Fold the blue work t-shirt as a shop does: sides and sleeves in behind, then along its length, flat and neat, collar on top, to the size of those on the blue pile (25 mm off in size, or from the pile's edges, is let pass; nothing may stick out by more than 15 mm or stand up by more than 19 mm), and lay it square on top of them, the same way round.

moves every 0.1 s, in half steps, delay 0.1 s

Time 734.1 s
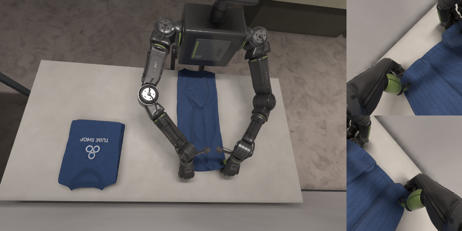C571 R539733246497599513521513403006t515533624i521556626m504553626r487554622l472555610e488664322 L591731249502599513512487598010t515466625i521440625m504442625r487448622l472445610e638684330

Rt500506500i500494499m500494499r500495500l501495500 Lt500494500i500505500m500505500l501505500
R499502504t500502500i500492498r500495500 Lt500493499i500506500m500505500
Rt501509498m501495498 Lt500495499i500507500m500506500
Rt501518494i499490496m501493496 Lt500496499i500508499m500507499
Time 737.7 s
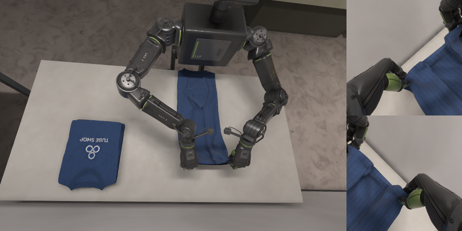C571 R538701255502599487519487403001t515535625i520551626m504551627r487547622l473549610e468648328 L590699257498599487515514598001t515463626i521447627m504447627r487453622l473451610e652679335

R497450537494502498500 L498450535495502502500
R497450539494502500500 L499448540494500500500
R497450544494500500500 L497450544494500500500
R496450547492500497500 L499450546493502502500
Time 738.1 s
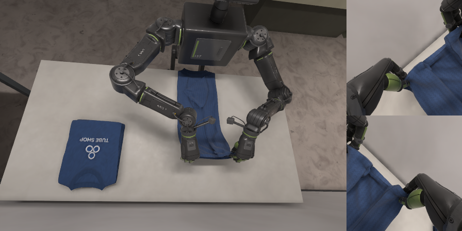C571 R538690263503598482518482403001t515535625i520552626m504551627r487547622l473549610e463642331 L590689265497598482516518597001t515463626i521447627m504447627r487453622l473451610e656676336

R495452549492500497500 L499452546493502502500
R497456550494500500500e481478517 L498454548493500502500
R497458550494500500500e483476517 L495456549494500500500e513484500
R497462552494500498500e483480517 L497458550494500500500
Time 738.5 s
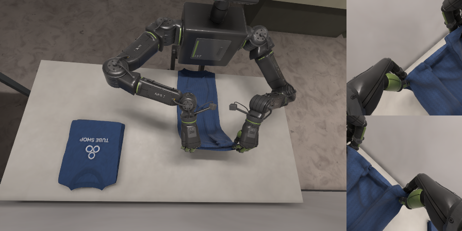C571 R537680273504597476518476405001t515535625i520552626m504551627r487547622l473549610e458638335 L589679275496597476516524596001t515463626i521447627m504447627r487453622l473451610e659673337

R497462552494500498500 L498462548493500502500
R497468550494500500500 L497468545493500502500
R497472545496500501500 L497472544496500501500
R497476539496500499500 L497474537496500501500
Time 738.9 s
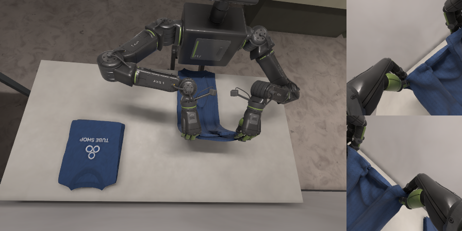C571 R536672285505596471517471406001t515535625i520552626m504551628r487547622l473549610e455635339 L589671286495596471516530594001t515463626i521447627m504447627r487453622l473451610e661671337

R499480534496500499500 L498480531
R501488522 L498488518
hold
R500498500
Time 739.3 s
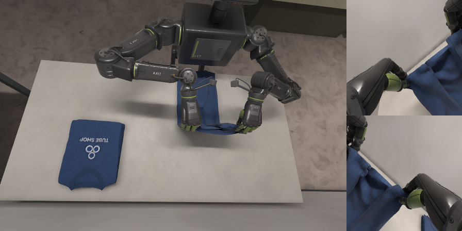C571 R536670290505595469517469406001t515535625i520552626m504552628r487547622l473549610e454634340 L588668290495595470516531594001t515463626i521447627m504447627r487453622l473451610e661670337

R500498500
hold
hold
hold
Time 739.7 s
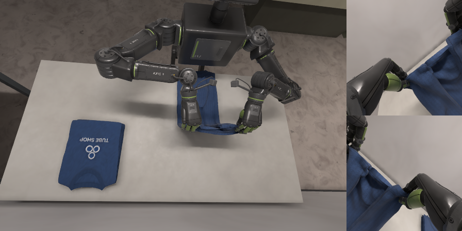C571 R536670289505595470517469406001t515535625i520552626m504552628r487547622l473549610e454634340 L588669290495595470516531594001t515463626i521447627m504447627r487453622l473451610e661670337

hold
hold
hold
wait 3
R498496506498500499500 L500496506496500501500
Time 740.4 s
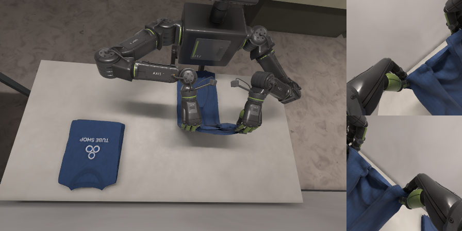C571 R536670289505595470517469406001t515535625i520552626m504552628r487547622l473549610e454634340 L588668290495595470516531594001t515463626i521447627m504447627r487453622l473451610e661670337

R497494509494500498500 L501496509
R494494511492500499500 L503494510494500500500
R494494511494500500500 L503494510493500502500
R495494509494500498500 L501494509493500502500
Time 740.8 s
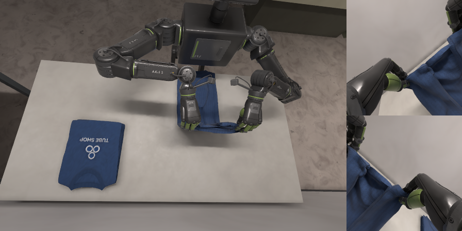C571 R535669291506594466517465408001t515535625i520552626m504552628r487547622l473549610e452634341 L589668291494594466516535592001t515462626i521446627m504447627r487453622l473451610e662670338

R497494509494500498500 L502494507494500500500
hold
hold
hold
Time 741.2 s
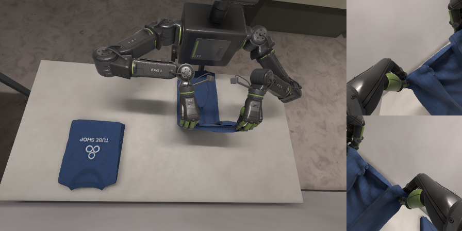C571 R535669292507593463517463409001t515535625i520552626m504552628r487547622l473549610e451635342 L589667292494593463516537591001t515462626i521446627m504447627r487453622l473451610e662670338

hold
hold
B494500500
B483500500
B470500500
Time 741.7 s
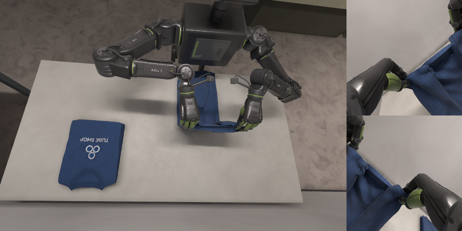C571 R535669293507593464517463408001t515535625i520552626m504552628r487547622l473549610e451635345 L589668293494593464516537592001t515462626i521446627m504447627r487453622l473451610e662670342

B458499500
B448499500
B442499500
B439500500
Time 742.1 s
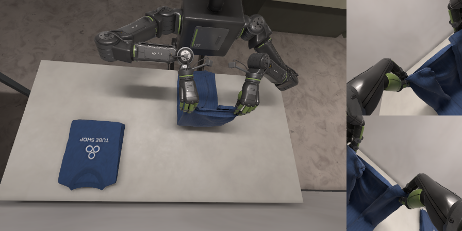C571 R534668317507593463517463409001t515535625i520552626m504552628r487547622l473549610e451634367 L588667317494593463516538591001t515462626i521446627m504447627r487453622l473451610e662670363

B438500500
B441499500
B447499500
B455500500
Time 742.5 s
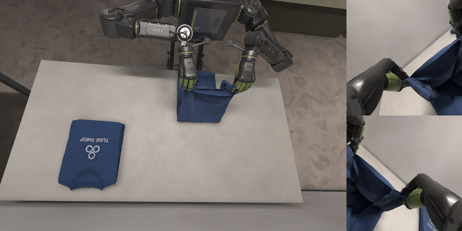C571 R534668343507593463517463409001t515535625i520552626m504552628r487547622l473549610e451635392 L588667343494593463516538591001t515462626i521446627m504447627r487453622l473451610e662670389

B464500500
B476500500
B489500500
hold
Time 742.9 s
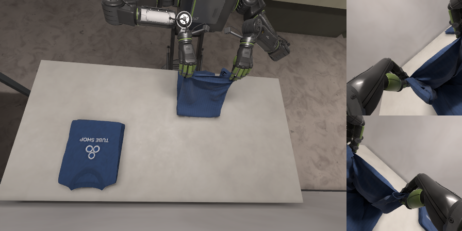C571 R534668355507593463517462409001t515535625i520552626m504552628r487547622l473549610e451635404 L588667355494593462516538591001t515462626i521446627m504447627r487453622l473451610e662670400

hold
hold
hold
hold
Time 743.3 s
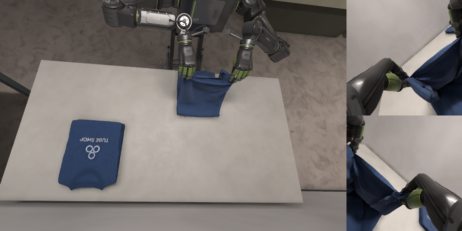C571 R534669353507593464517463409001t515535625i520552626m504552628r487547622l473549610e451635404 L588668353494593463516537591001t515462626i521446627m504447627r487453622l473451610e662670400

hold
hold
hold
hold
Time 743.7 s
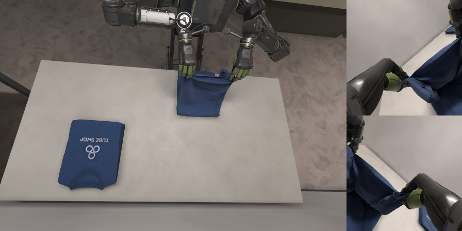C571 R534669354507593463516463409001t515535625i520552626m504552628r487547622l473549610e451635404 L588667354494593463516537591001t515462626i521446627m504447627r487453622l473451610e662670400

hold
hold
R500496500 L500496500 B499500500
R499496496 L499498496 B497500500
R500498494 L500498494 B495500500
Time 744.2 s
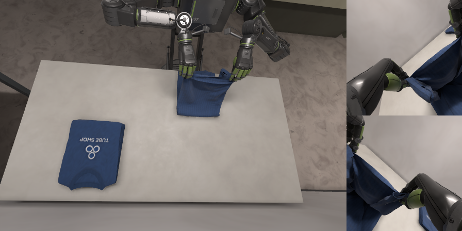C571 R534669353507593463517463409001t515535625i520552626m504552628r487547622l473549610e451635404 L588667353494593463516537591001t515462626i521446627m504447627r487453622l473451610e662670401

R500498494 L500498494 B495500500
R501498492 L501496492 B494500500
R500498487 L501498485 B492500501
R499498485 L500498483 B491499501
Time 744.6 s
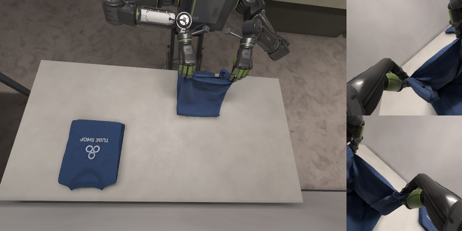C571 R534669353507593464517463409001t515535625i520552626m504552628r487547622l473549610e451635406 L588667353494593463516537591001t515462626i521446627m504447627r487453622l473451610e662670403

R499496485 L499498485 B491499500
R500498481 L498498482 B490500500
R501498479 L499498478 B488500501
R501498479 L504498478 B487500501
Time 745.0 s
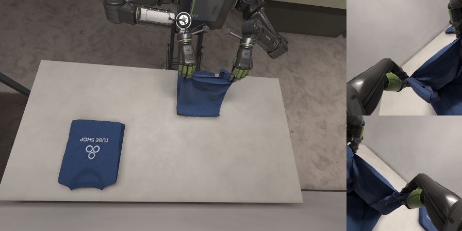C571 R534669353507593464517463409001t515535625i520552626m504552628r487547622l473549610e452636410 L588667353494593463516537591001t515462626i521446627m504447627r487453622l473451610e660671407

R502496477 L502498477 B487500500
R500498475 L500498477 B487500500
R499498472 L501498473 B486499501
R499498472 L500498470 B485499501
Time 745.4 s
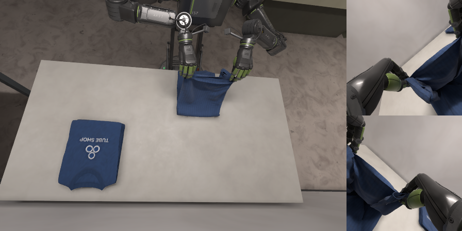C571 R534669353507593464517463409001t515535625i520552626m504552628r487547622l473549610e453637414 L588667353494593463516537591001t515462626i521446627m504447627r487453622l473451610e659671413

R499496472498502499500e506498494 L499496472 B484499501
R499496472e511494493 L499496472 B484500500
R501496473 L502498471 B483500500
R500498470 L502498469 B483500501
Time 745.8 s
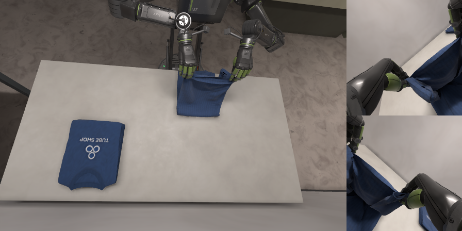C571 R534668353507593463516463409001t515535625i520552626m504552628r487547622l473549610e455636420 L588667353494593463516537592001t515462626i521446627m504447627r487453622l473451610e657671419

R501498468 L501496468 B483499501
R501498468 L498498470 B484499501
R500498470 L498500470500502500500 B484500501
R498498470 L501498468 B484500501
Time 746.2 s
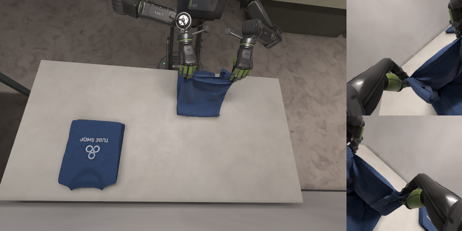C571 R534669353507593463516463409001t515535625i520552626m504552628r487547622l473549610e457637425 L588667354494593463515537592001t515462626i521446627m504447627r487453622l473451610e655670424

R502498471 L502498469 B483500500
R501496473 L501498473 B483499500
R499496472 L500496475 B484499501
R499496472 L499496472 B485500501
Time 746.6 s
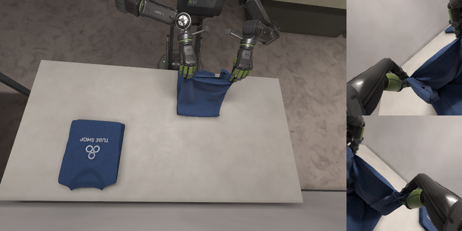C571 R534669354507593463517463409001t515535625i520552626m504552628r487547622l473549610e459638430 L588667354494593463516537592001t515462626i521446627m504447627r487453622l473451610e652670430

R499498472 L499498472 B486500501
R500498475e513496492 L501500473e492492493 B486499500
R502498477 L500500475 B487499500
R498496480 L498496480 B488500500
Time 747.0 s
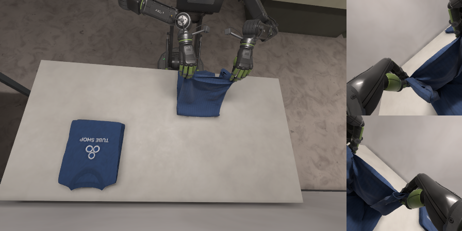C571 R534669353507593464517463409001t515535625i520552626m504552628r487547622l473549610e462637435 L588668353494593464516537592001t515462626i521446627m504447627r487453622l473451610e650668435

R498496480 L500496481 B488500501
R500498481 L502498482 B489500501
R502498484 L502498484 B490500501
R501496485500502500500 L499498485 B492500500
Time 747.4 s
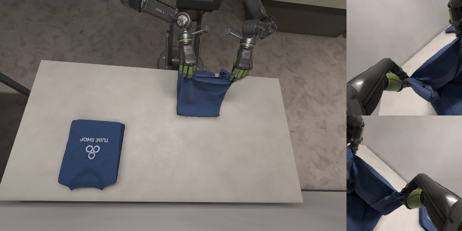C571 R534669354507593463517463409001t515535625i520552626m504552628r487547622l473549610e464638438 L589667354494593463516537592001t515462626i521446627m504447627r487453622l473451610e648667439

R500498487 L498498487 B493500500
R500498489 L500498489 B494500500
R501498492 L501498492 B494499500
R501496496 L501496496 B495499500
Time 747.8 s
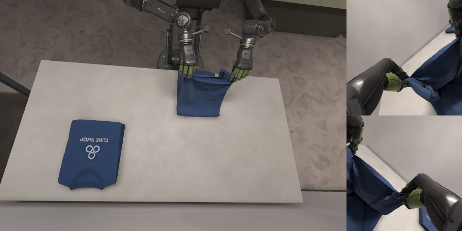C571 R534669354507593464516463409001t515535625i520552626m504552628r487547622l473549610e466638440 L588667354494593463516537592001t515462626i521446627m504447627r487453622l473451610e646667441

R498496499 L499496497
R498498499 B499500500
hold
hold
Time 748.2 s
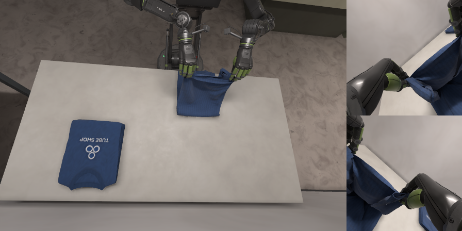C571 R534669354507593464516463409001t515535625i520552626m504552628r487547622l473549610e466638440 L588667354494593463516537591001t515462626i521446627m504447627r487453622l473451610e645667441

hold
hold
hold
hold
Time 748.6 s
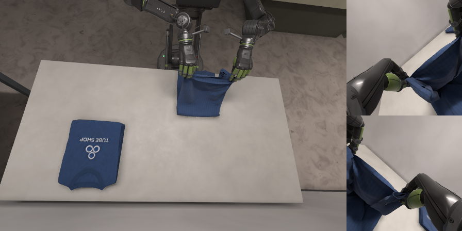C571 R534669354507593463516463409001t515535625i520552626m504552628r487547622l473549610e466638440 L588667354494593463516537591001t515462626i521446627m504447627r487453622l473451610e646667441

hold
hold
R501498503
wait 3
R499506504 L499506504
R501514504 L499514504
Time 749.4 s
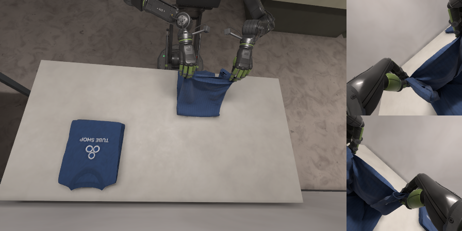C571 R534669354507593463516463409001t515535625i520552626m504552628r487547622l473549610e466639440 L588667354494593463516537591001t515462626i521446627m504447627r487453622l473451610e646667441

R500520506498500499500 L500520506497500501500
R501522509 L501522509
R500526511498500499500 L500526511
R500528511496500499500 L499528515498500499500
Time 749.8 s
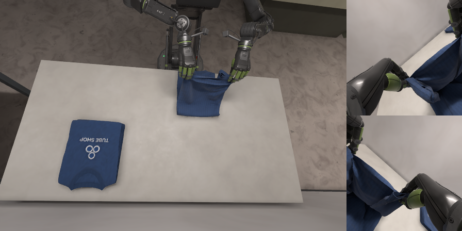C571 R534674355507592463516462409001t515535625i520552626m504552628r487547622l473549610e465642441 L588672355494592462515538591001t515462626i521446627m504447627r487453622l473451610e647671443

R499532515 L500530517496500501500
R500534517496498501500 L500534517
R502534518 L500534519497500501500
R502534520496500499500e490518505 L501534522496500501500
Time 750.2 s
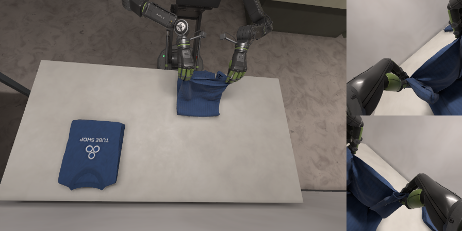C571 R534682357507591460517459410001t515536625i520552626m504552628r487547622l473549610e462647441 L588680358493591460515540590001t515462626i521446627m504447627r487453622l473451610e650677446

R500534523494500498500 L500536523496500501500
R499534527494500498500 L499536527496500501500
R498536529494500498500 L500534530494500500500
R500532530494500500500 L500532530493500502500
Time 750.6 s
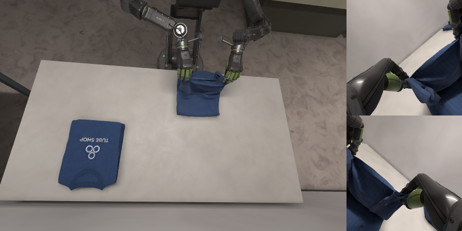C571 R534690362508590457516456412001t515536625i520552626m504552628r487547622l473549610e459652443 L588688363493590457515544589001t515462626i521446627m504447627r487453622l473451610e653683451

R500530530496500501500 L500530530496500501500
R500528530496500499500 L501526528496500501500
R499524527496500499500 L500522525496500501500
R499518521496500499500e494510504 L499518521e512510515
